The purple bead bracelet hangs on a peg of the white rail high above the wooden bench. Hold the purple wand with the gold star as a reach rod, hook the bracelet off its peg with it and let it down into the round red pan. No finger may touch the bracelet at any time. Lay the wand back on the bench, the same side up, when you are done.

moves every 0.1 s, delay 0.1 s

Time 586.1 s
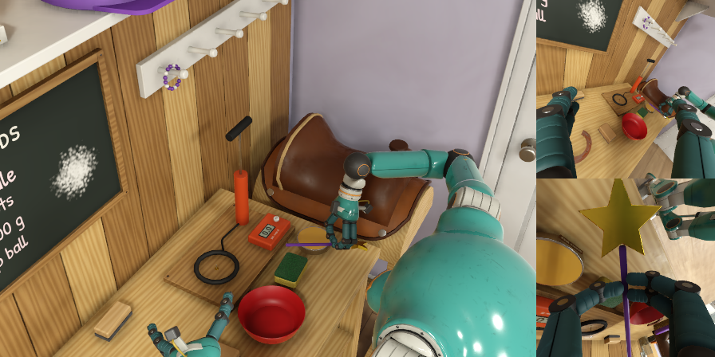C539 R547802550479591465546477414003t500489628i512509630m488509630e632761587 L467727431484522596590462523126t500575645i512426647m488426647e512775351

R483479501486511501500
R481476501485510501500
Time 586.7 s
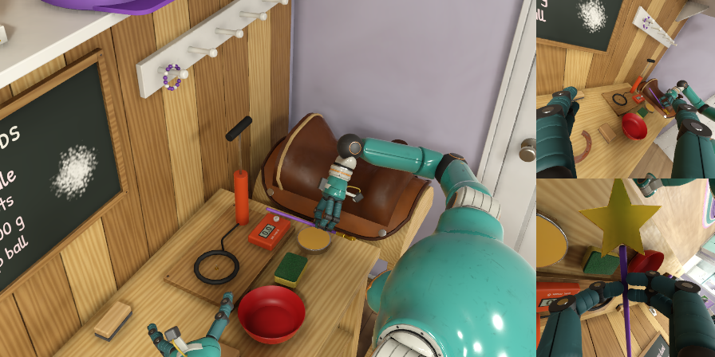C539 R535785551465572441525446420003t500489628i512509630m488509630e627765587 L467727431484522596590462523126t500575645i512426647m488426647e512775351

R482466502483505500500
R482465502482504500500
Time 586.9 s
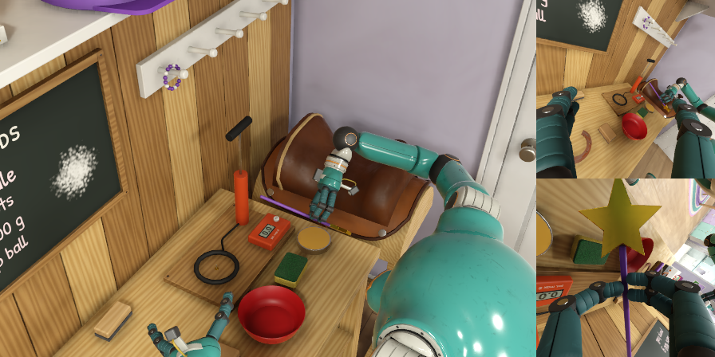C539 R531778551462564433522436426003t500489628i512509630m488509630e623765587 L467727431484522596590462523126t500575645i512426647m488426647e512775351

R482464502482503501500
R482464502482502501500
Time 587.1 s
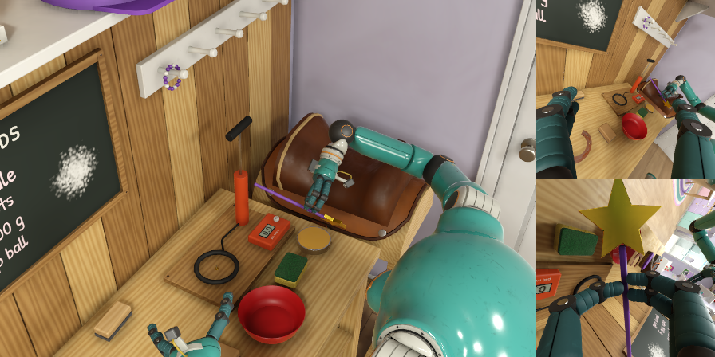C539 R527770552460555427519427435003t500489628i512509630m488509630e619766587 L467727431484522596590462523126t500575645i512426647m488426647e512775351

R483463501482502500500
R484463501482502500500
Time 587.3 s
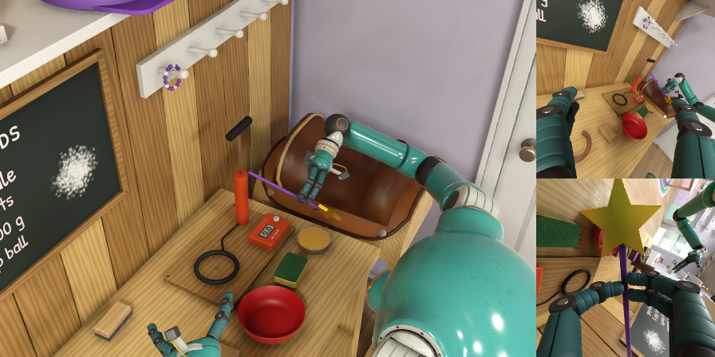C539 R522762552459544420519419445003t500489628i512509630m488509630e614767587 L467727431484522596590462523126t500575645i512426647m488426647e512775351

R484462502481502501500
R484462502482502501500
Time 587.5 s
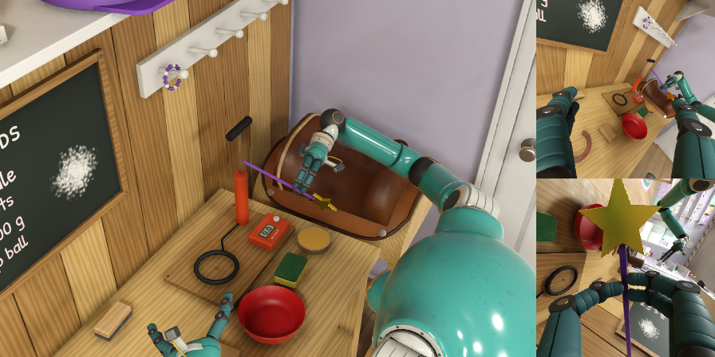C539 R520756552458536417518413453003t500489628i512509630m488509630e609767586 L467727431484522596590462523126t500575645i512426647m488426647e512775351

R484462501482501501500
R484462501482501501500
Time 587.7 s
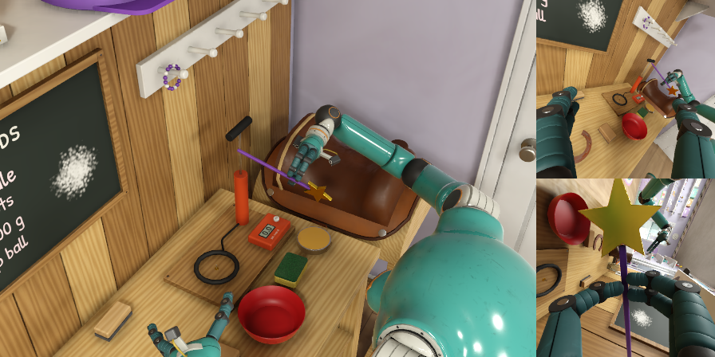C539 R515745553456521413518407469003t500489628i512509630m488509630e604768586 L467727431484522596590462523126t500575645i512426647m488426647e512775351

R484461502481501501500e482499496
R484461503481502501500
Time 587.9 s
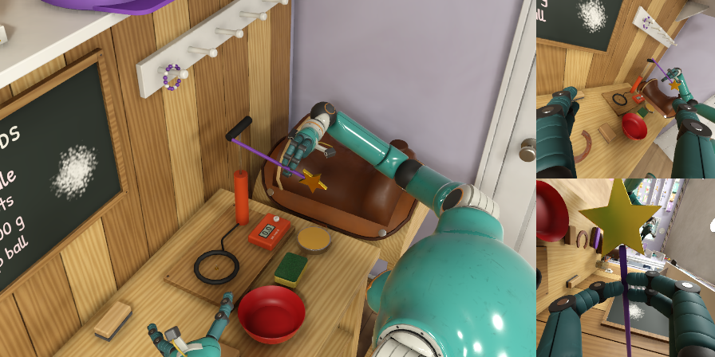C539 R512736553455508411519403482003t500489628i512509630m488509630e599768585 L467727431484522596590462523126t500575645i512426647m488426647e512775351

R484462503482502501500
R483461504482501501500
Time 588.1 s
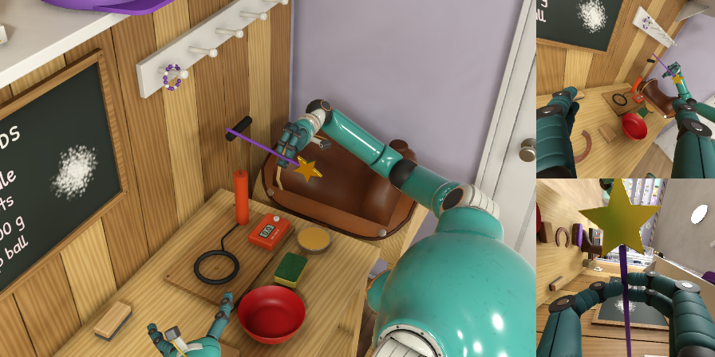C539 R508727553454495411519402495003t500489628i512509630m488509630e595767584 L467727431484522596590462523126t500575645i512426647m488426647e512775351

R482462505482501501500
R481465505483501501500e475502489
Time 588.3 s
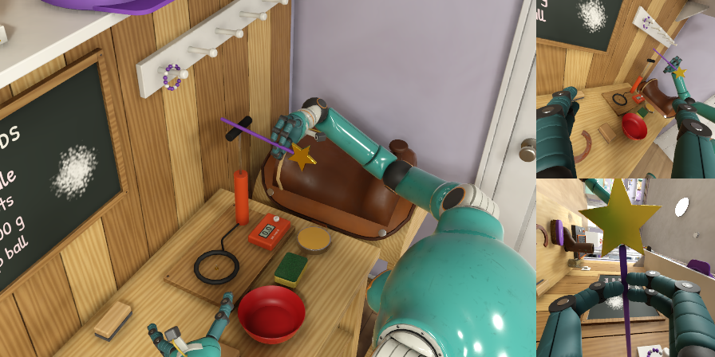C539 R504718554454483413520402508003t500489628i512509630m488509630e591767583 L467727431484522596590462523126t500575645i512426647m488426647e512775351

R482471506486501500500e475501489
R483480507491501500500
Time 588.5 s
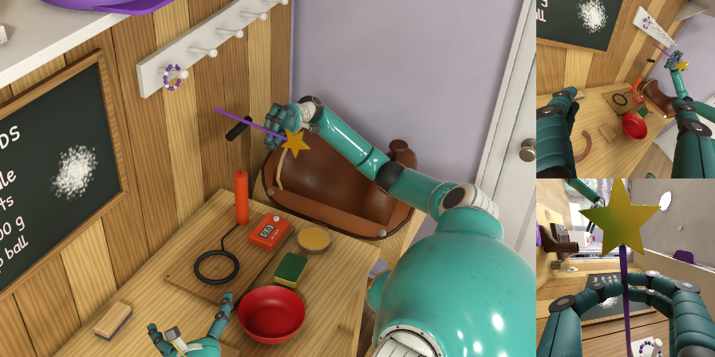C539 R500710555453472416521404521003t500489628i512509630m488509630e585767580 L467727431484522596590462523126t500575645i512426647m488426647e512775351

R486488507495501500500
R492495504497501500500
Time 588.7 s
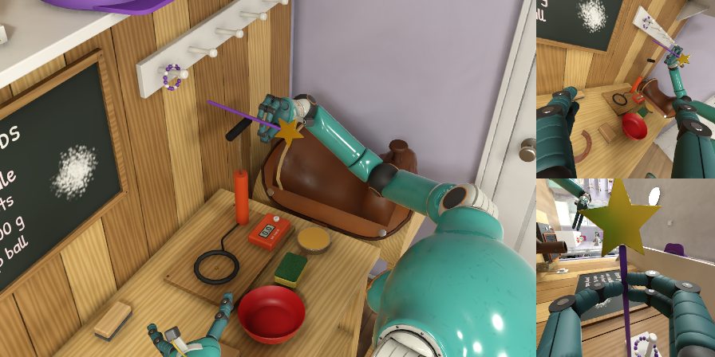C539 R497706557453467418521406527003t500489628i512509630m488509630e580766579 L467727431484522596590462523126t500575645i512426647m488426647e512775351

hold
hold
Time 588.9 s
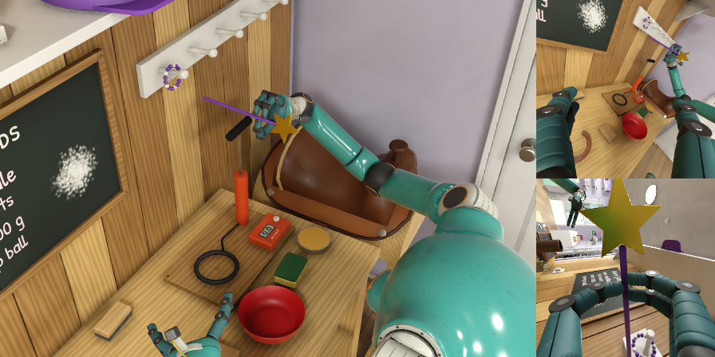C539 R494704558453464420521407530003t500489628i512509630m488509630e578765578 L467727431484522596590462523126t500575645i512426647m488426647e512775351

hold
R495492497
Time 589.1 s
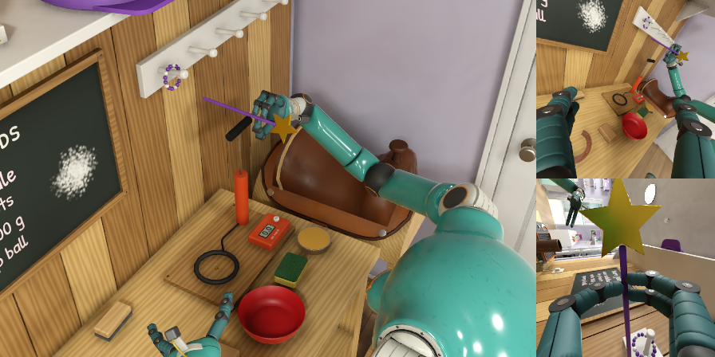C539 R494704558452464420521407530003t500489628i512509630m488509630e578766578 L467727431484522596590462523126t500575645i512426647m488426647e512775351

R488484494
R482479493
